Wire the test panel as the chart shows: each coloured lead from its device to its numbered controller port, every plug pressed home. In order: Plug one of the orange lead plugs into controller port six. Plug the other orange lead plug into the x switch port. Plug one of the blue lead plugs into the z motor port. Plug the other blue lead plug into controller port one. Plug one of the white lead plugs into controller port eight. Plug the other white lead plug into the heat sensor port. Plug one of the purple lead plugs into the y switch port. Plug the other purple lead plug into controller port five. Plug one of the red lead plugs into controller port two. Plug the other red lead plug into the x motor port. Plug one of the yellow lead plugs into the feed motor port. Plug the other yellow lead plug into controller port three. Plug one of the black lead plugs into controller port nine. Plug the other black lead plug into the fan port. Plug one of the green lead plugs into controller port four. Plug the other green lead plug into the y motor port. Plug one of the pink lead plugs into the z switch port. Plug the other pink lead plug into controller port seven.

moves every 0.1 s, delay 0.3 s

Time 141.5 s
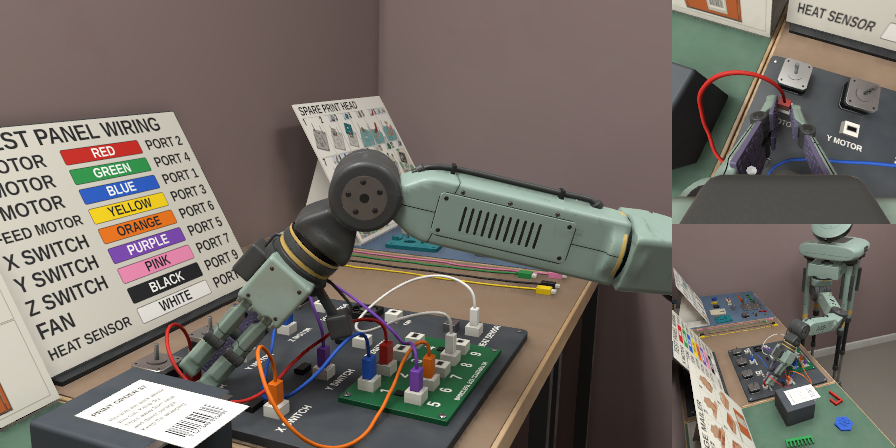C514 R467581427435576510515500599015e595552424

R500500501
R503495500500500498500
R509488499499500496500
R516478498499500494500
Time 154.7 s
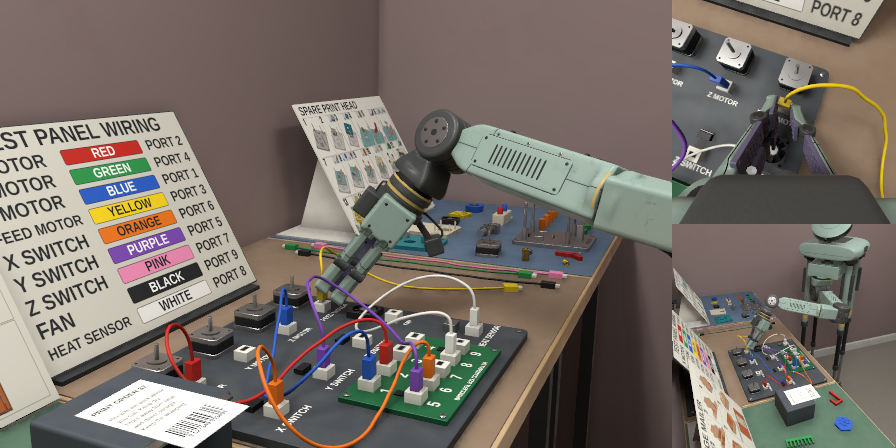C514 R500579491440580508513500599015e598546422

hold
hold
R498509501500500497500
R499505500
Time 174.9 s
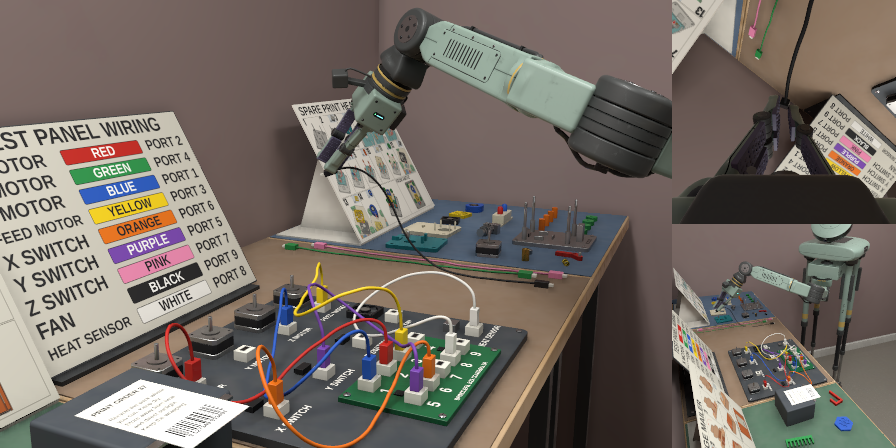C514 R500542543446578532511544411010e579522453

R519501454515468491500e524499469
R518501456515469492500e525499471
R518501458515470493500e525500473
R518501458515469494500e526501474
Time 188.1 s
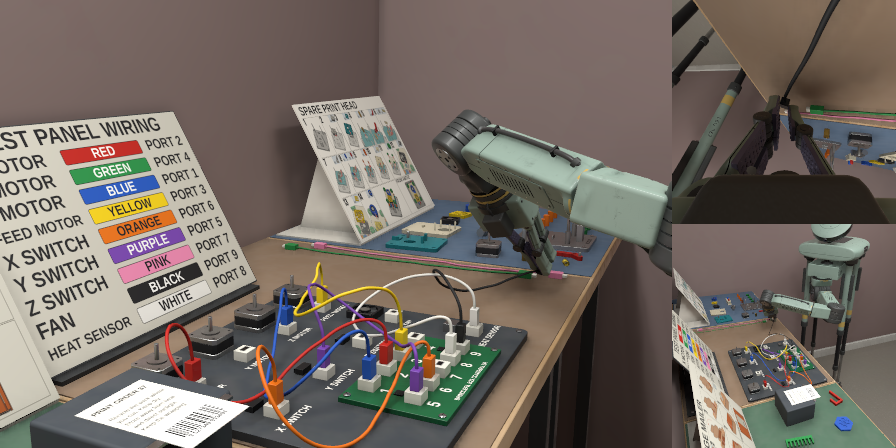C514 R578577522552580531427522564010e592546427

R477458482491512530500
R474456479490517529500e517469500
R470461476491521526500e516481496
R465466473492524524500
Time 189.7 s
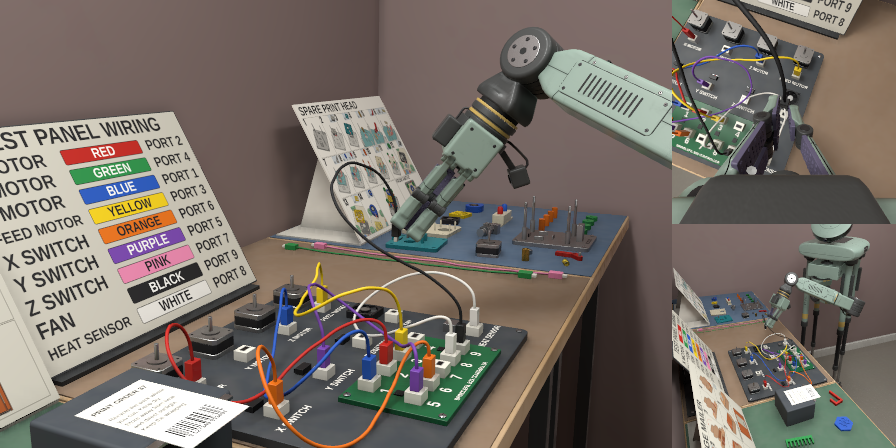C514 R524558480441580507512501599010e614539411

R500515500500500499500
R500509500
R500504500
hold
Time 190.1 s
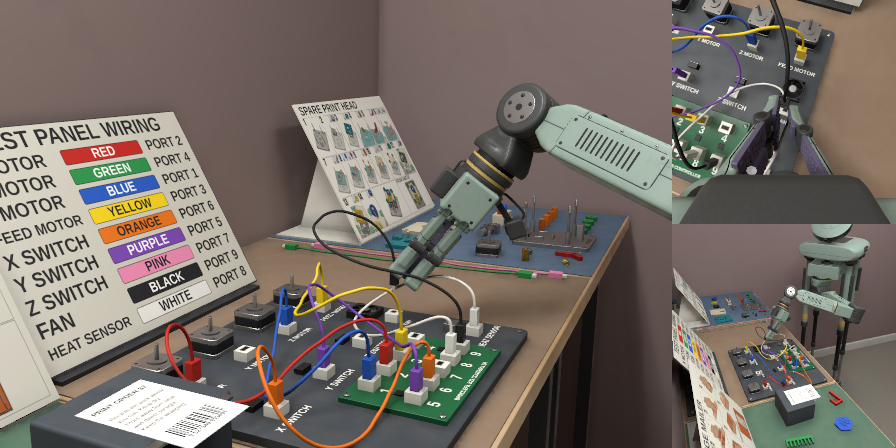C514 R524572480441580507514502599010e616549410

hold
hold
hold
hold
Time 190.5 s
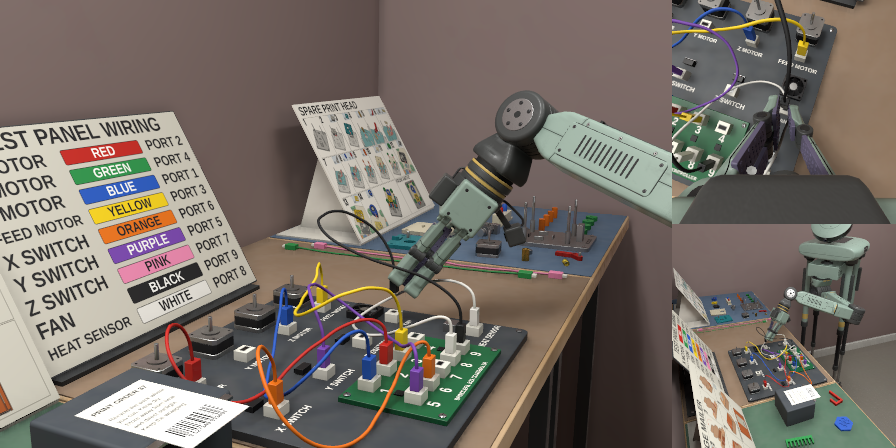C514 R524574480441581507514502599010e616550410

hold
hold
hold
R500505500500501500500
R500510501e502504499
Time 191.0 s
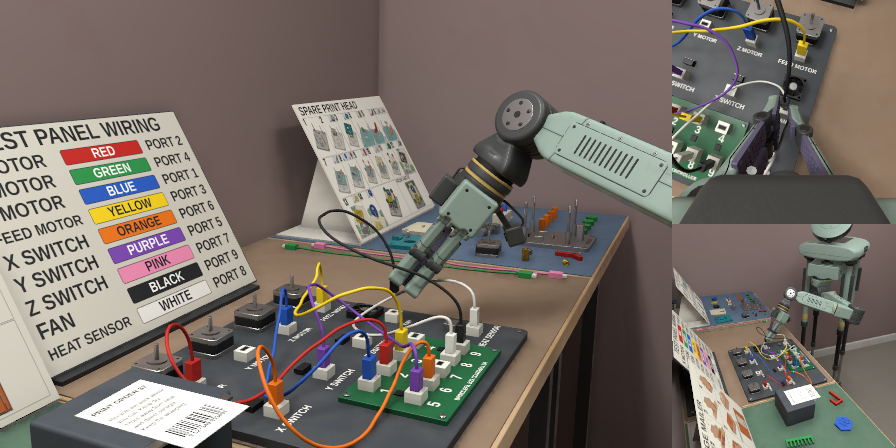C514 R524574480441581507514502599010e616550410

R500510500501501500500e504503498
R500507500e503502498
R500505500500501500500e502504499
R500505500
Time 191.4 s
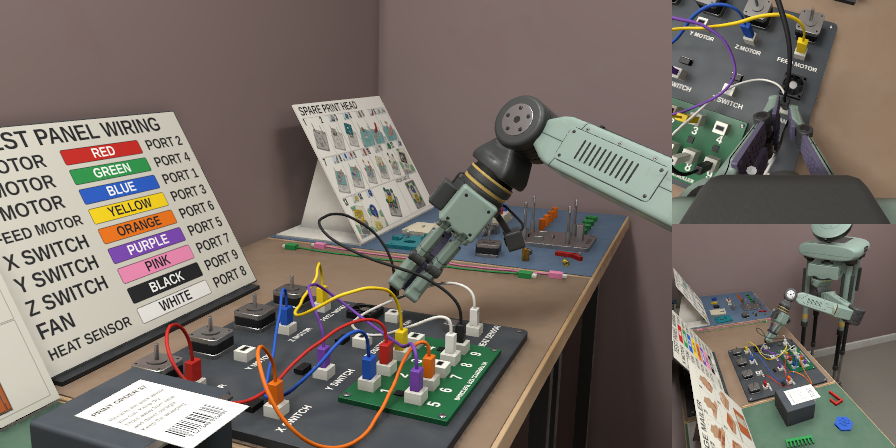C514 R524576480441581507515502599010e616551409

R500505500
R500506499
R499507499
R499509500
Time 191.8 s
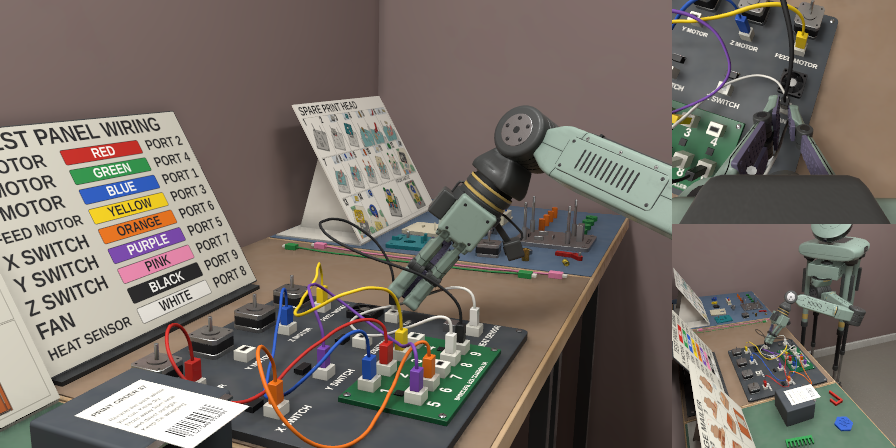C514 R524578480442581508516501599010e617552409

R498511500
R498513500
R498514500
R498514500
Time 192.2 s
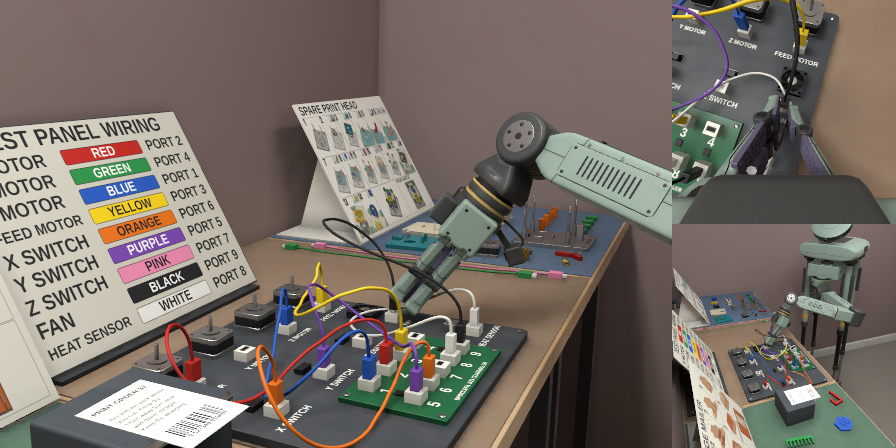C514 R524580480441580509516502599010e617554409

hold
R497513501
R498510501
R498506500
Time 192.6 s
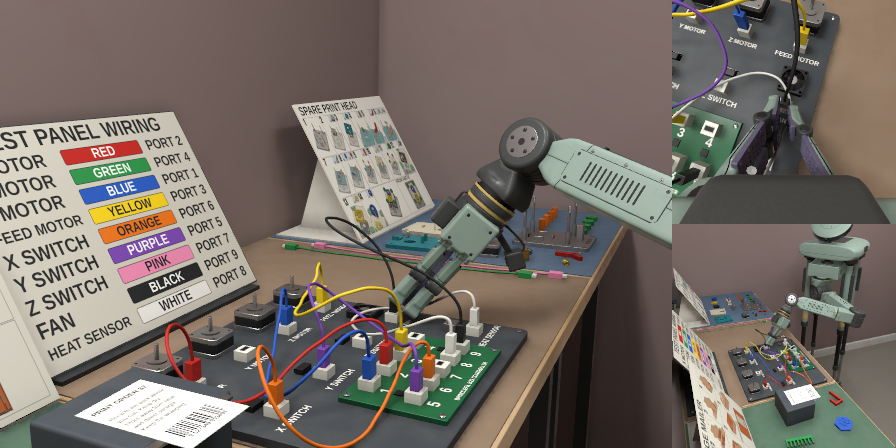C514 R524581480439579509516502599010e618555408

R499503500
R499502500
hold
hold
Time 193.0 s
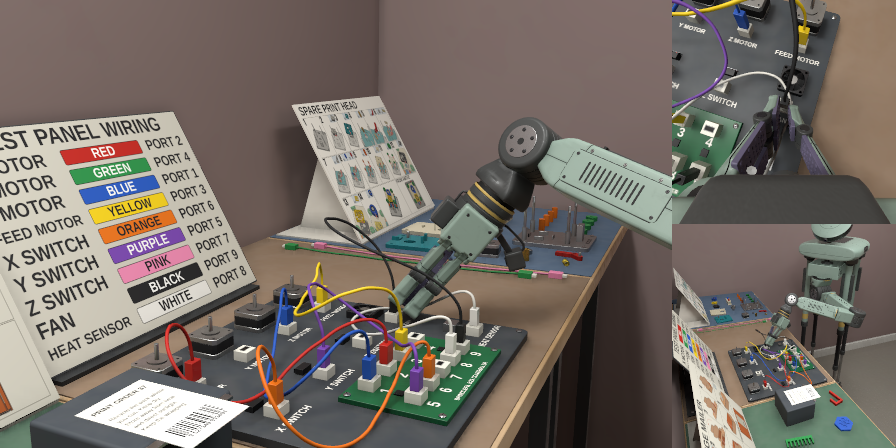C514 R524581480440580509516501599010e618555409

hold
R500502500500500499510
R500502500500500499508
hold
hold
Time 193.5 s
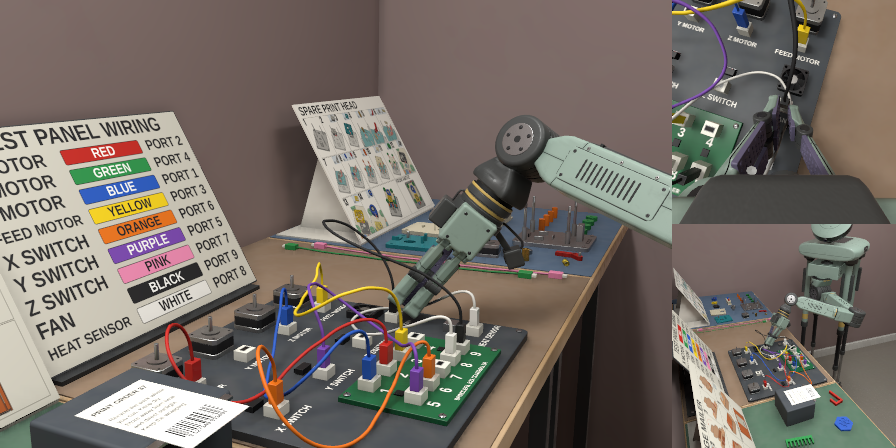C514 R524581480441580509516501599010e617554409

R501496500499500497500
R504491499498500492500
R508485499498500486500
R513478498497500479500e480463513
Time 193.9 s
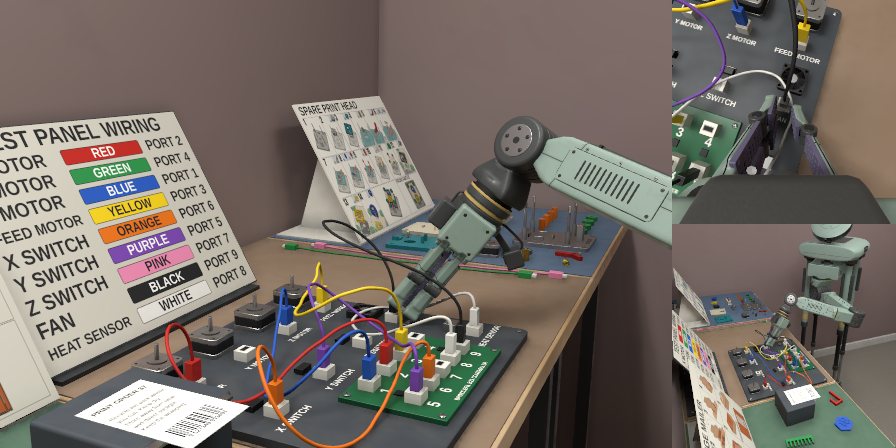C514 R524581480442581509516501599018e617555409

R516467498496500476503e477456518
R518455498496500475500e477453522
R515447499497503480500e486447522
R508438501497508489500e493448521
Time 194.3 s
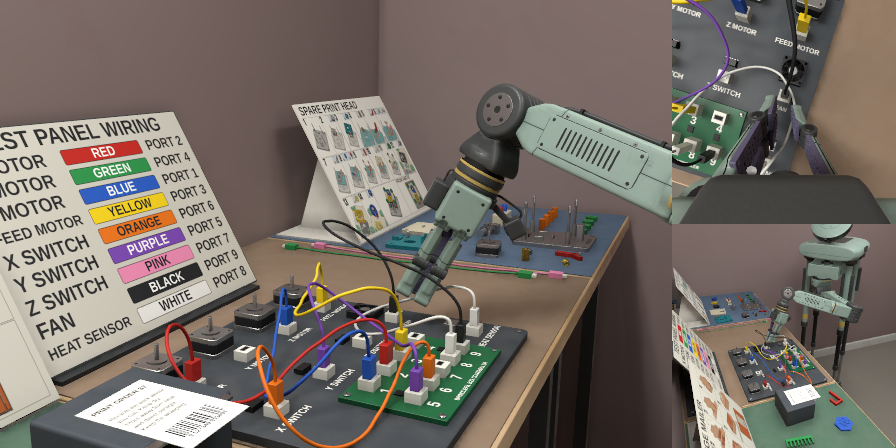C514 R527575479459591506516501599018e611544412

R500445513498513497500e489463523
R492463533499519501500e480481526
R488483544500526504500e477495523
R489497546501531508500e480507515
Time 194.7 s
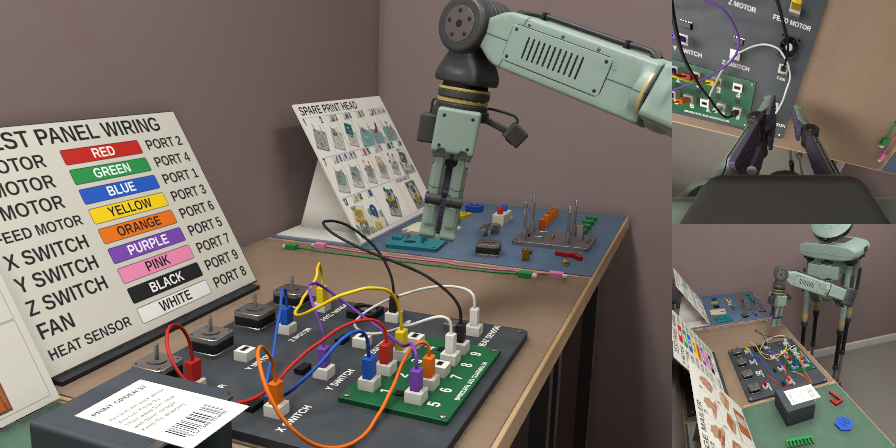C514 R533552479486599502522501597021e605522421

R491505539501532511500e486514507
R492507533501532513500e491516502
R493507531500533514500
R494506529499532515500
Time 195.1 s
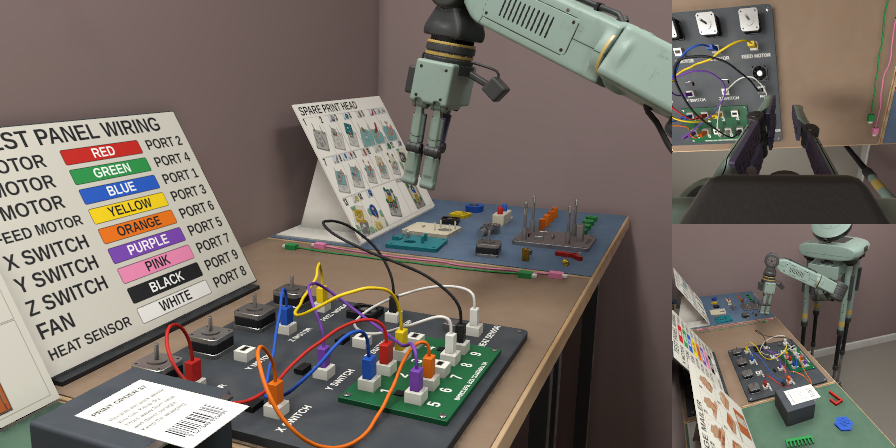C514 R529541496482598508556504583021e596519431

R494506528498531516500
R494506526497530517500e496517498
R495506525496530518500e495521499
R495505525495529519500e494524500
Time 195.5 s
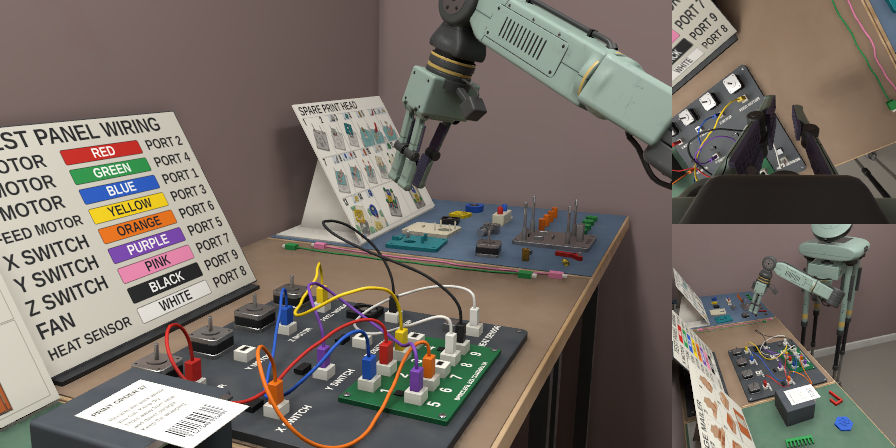C514 R526544510469593519587519546021e592526431

R495505524494528520500e496519500
R495505525492528521500
R495506525491526521500
R495506525491525521500
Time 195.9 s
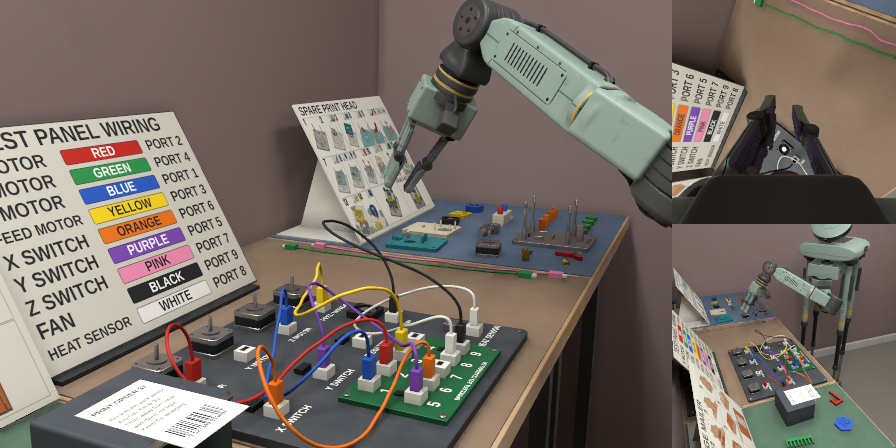C514 R524547521457585530589545503021e590535432

R495506525490524522500
R494506526489523523500e498508501
R493506529488522524500
R493507531487521524500
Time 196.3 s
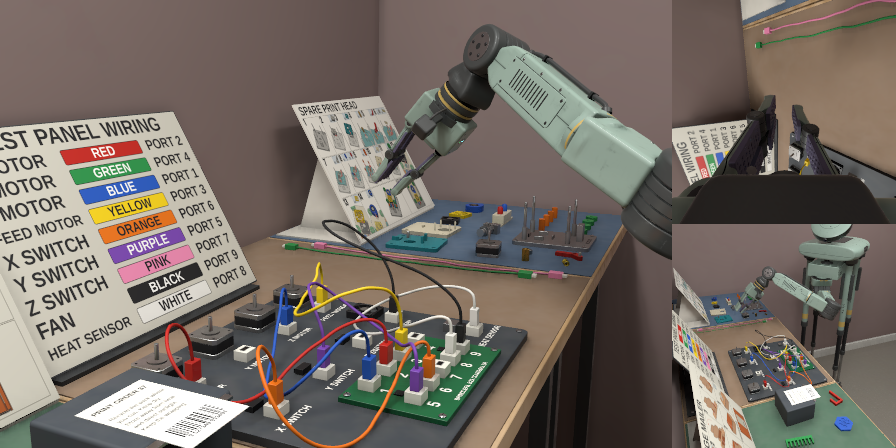C514 R522549532445573540564568463021e588541432

R491509533485521525500
R487511536484520525500
R480516540484518522500
R471522544484515518500e479495535
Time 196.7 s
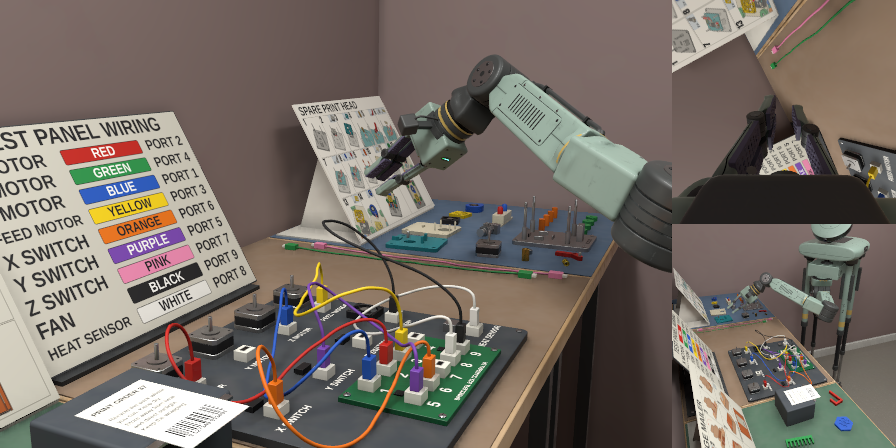C514 R519552545436560548520573435021e586544435

R463528542484512515500e479496538
R458532535486511512500e481501539
R458532527489508509500e485506534
R461529520492506507500
